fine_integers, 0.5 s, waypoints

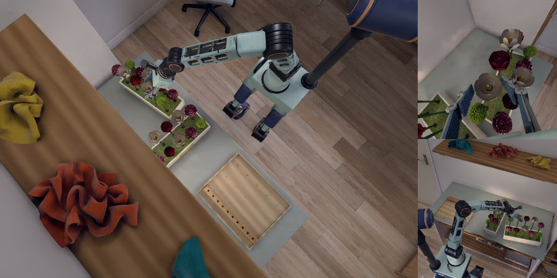R 516 -407 271, 41 -40 -82, -70 -71 0, 70. Base. Camera 647 80 1260, -13 -12 -98, -66 75 0
51602,-40694,27060,25861,-10545,8157,7040,0,0,0

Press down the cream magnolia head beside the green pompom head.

51713,-40880,26762,25849,-10541,8184,4637,-3,0,-2
